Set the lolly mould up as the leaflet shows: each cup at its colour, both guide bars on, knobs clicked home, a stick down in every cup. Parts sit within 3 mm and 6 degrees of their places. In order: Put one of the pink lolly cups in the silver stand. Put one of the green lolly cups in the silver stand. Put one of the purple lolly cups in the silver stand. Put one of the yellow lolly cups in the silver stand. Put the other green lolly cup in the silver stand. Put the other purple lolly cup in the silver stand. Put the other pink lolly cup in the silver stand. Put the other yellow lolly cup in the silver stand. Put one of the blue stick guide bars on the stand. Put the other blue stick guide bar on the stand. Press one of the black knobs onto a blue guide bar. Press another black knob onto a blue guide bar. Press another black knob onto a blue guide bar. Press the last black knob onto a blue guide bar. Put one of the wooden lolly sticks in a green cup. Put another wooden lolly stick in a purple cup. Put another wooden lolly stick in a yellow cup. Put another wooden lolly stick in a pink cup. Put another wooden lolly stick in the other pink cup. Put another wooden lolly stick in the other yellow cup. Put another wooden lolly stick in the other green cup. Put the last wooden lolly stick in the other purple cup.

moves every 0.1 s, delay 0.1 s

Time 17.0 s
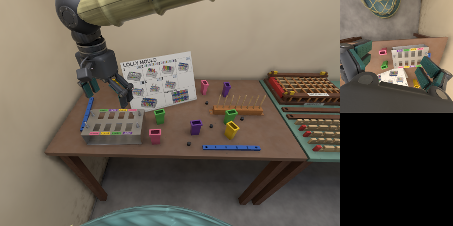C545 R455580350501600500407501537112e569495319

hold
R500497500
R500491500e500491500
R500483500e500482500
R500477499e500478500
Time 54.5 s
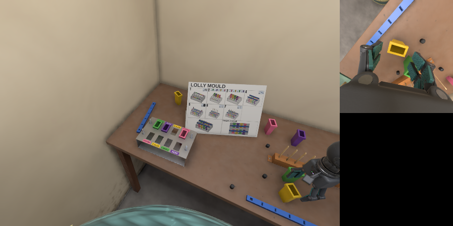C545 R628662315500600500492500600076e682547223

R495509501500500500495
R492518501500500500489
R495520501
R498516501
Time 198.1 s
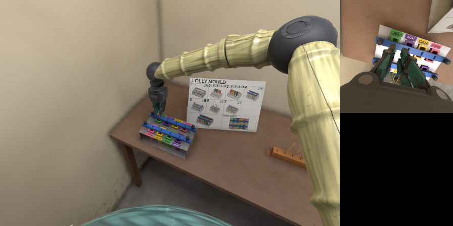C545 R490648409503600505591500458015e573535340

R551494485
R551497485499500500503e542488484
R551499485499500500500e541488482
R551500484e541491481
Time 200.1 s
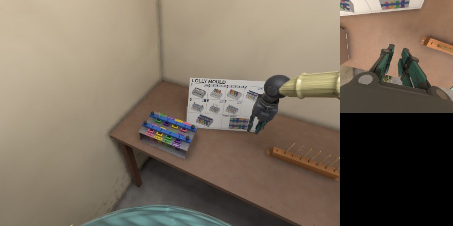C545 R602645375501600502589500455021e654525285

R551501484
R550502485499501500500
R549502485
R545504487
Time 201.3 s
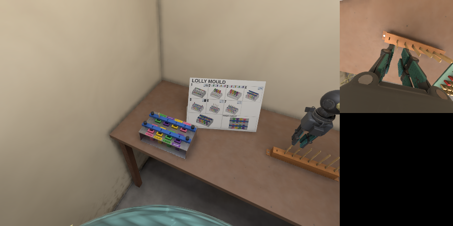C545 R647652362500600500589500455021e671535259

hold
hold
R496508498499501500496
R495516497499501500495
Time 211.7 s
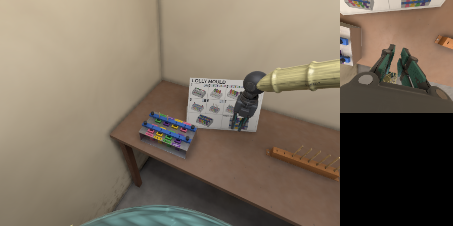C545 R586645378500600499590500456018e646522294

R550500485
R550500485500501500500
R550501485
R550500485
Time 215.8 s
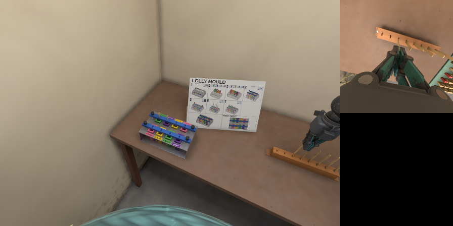C545 R653650357500600500589500454001e672533254

R463477511
R453480514
R450484515500499500500
R450488515
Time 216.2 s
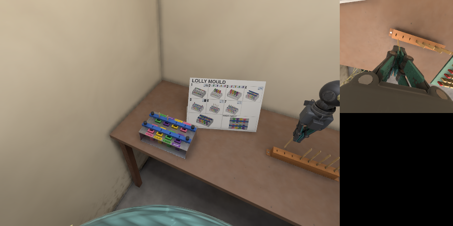C545 R637640361501600500589499454001e668526259

R451490515
R450491514499500501500
R449490515
R450490515500499501500
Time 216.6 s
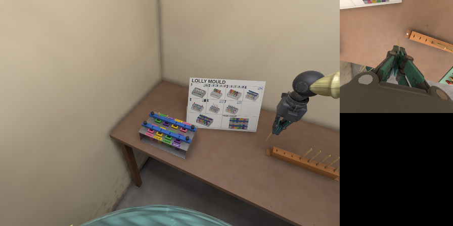C545 R614636368501600499589499454001e659520271

R450490515
R450490514
R449490515
R449491515500499500500
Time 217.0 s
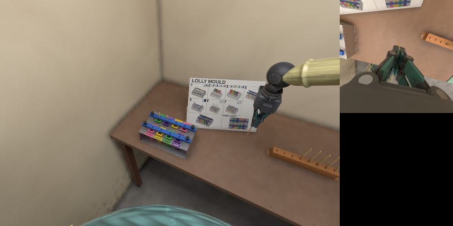C545 R592632374500600499589500455001e649515284

R450491515
R451491515
R451491514500500501500
R449491514
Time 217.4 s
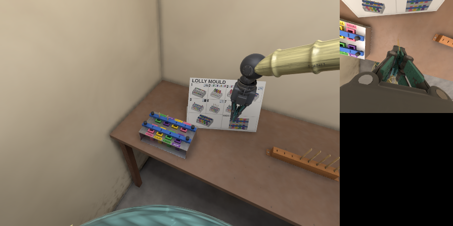C545 R568627382500600499590499456001e633511300

R450491515
R449490515500499500500
R450491514
R450493514
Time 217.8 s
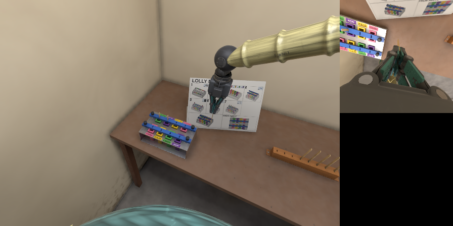C545 R545623388501600498590499457001e617509311

R450495515500500501500
R452500514
R455505513500499501500
R460510512
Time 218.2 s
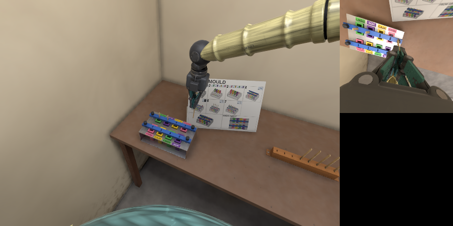C545 R527623394500600498590499457001e606510318

R465512511
R472514508500500500500
R478514506
R484514505
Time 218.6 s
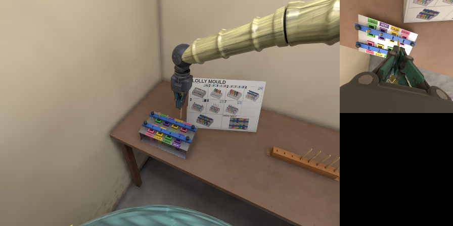C545 R511629399500600497591499458001e591516328

R490513503
R495510501
R498507500
hold
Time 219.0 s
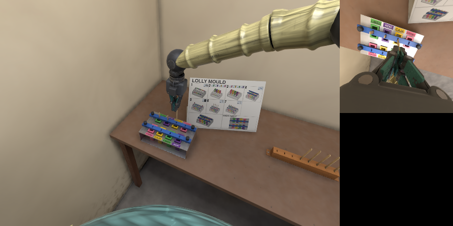C545 R508634399500600498591499458001e588519330

hold
hold
R500501499500500501500
R500503499499500501500
R500507499
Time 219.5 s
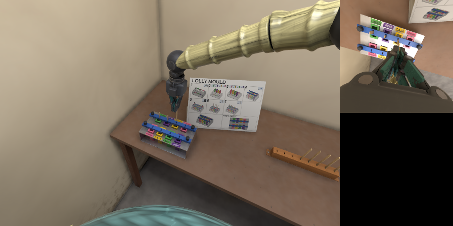C545 R508634399499600498591499458001e589520330

R500510500
R499511500
R499511500
R500518499
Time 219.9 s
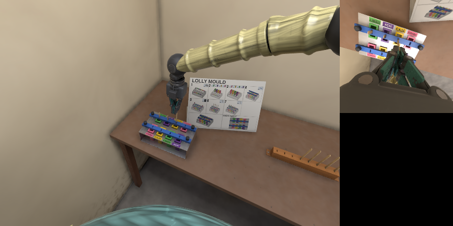C545 R508639399499600497591499458001e588523332

R501527500
R500533500
R499533500
R500529500
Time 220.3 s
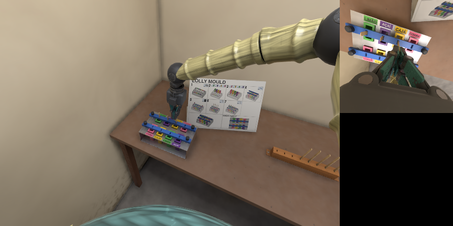C545 R508651399499600496591499458001e587530336

R500524500
R500518500
R500513500
R500507500
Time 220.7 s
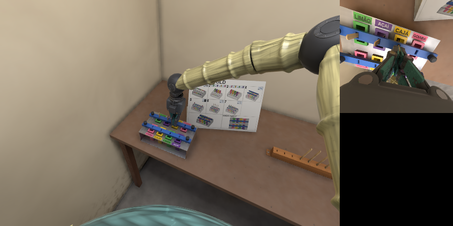C545 R508661399499600496591499458001e586535338

hold
hold
R500501500500500500510
R500501500500500500509
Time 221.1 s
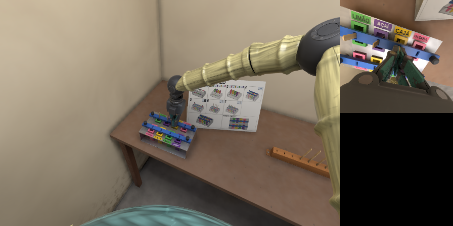C545 R508662399499600497591500458001e586536338

hold
R500500500
R500494500
R500483499
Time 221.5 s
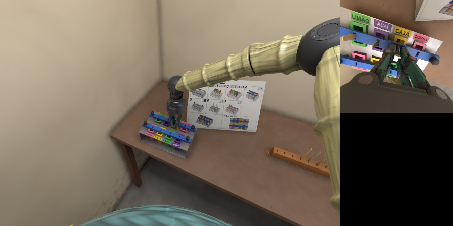C545 R508662399499600497591500458015e586536338

R503472498e504481492
R509466497e509477489
R521470494
R538480489
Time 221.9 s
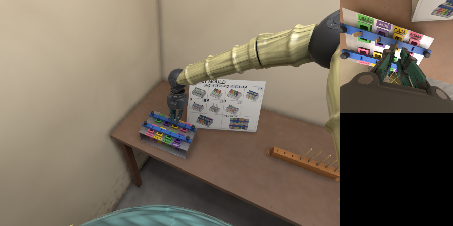C545 R511650398499600497591500458015e591526333

R549490486
R551495485
R552497485500501500503
R552498485500501499503
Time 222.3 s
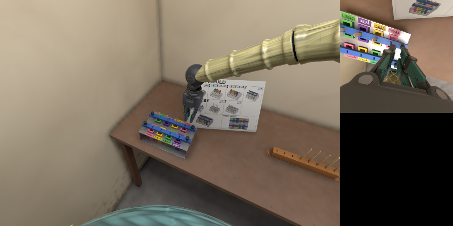C545 R529646393499600497591500458015e604522326

R552500485
R553501485
R552500485500500500500
R551500484e532494472
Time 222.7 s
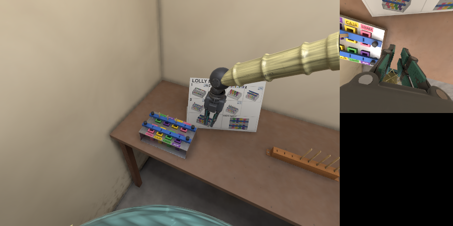C545 R553645386499600498590500457018e621520315

R552500484500501499500e530495472
R552500485
R552500485
R552500485
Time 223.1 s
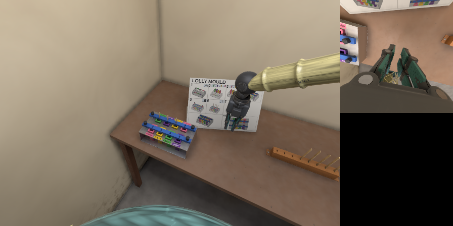C545 R576645379499600498590500456018e636518302

R552500484500500499503
R551500485501500499503
R551500485
R552500485
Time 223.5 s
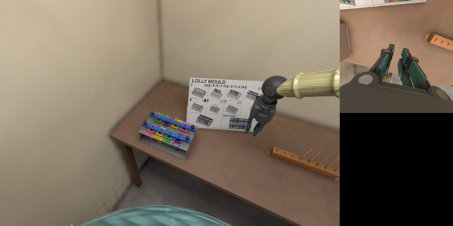C545 R602645372499600499590500456021e653520283

R552501485500501499500
R551500485
R552500485
R551500485
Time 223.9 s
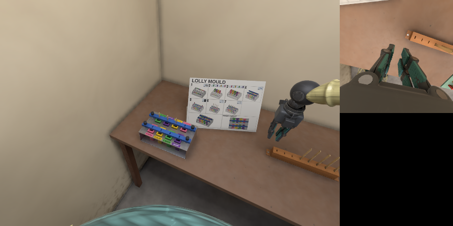C545 R625646365500600500590500455021e663524268

R551502484
R551502485500501500500
R547504486
R541506488
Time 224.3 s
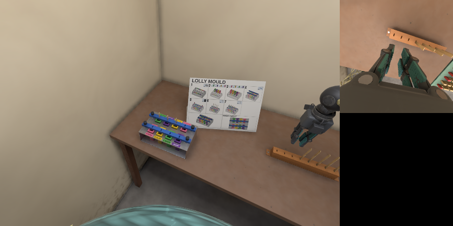C545 R648647358499600500589501455021e670529255

R532508491500500499500
R525510493
R516510495
R508509497
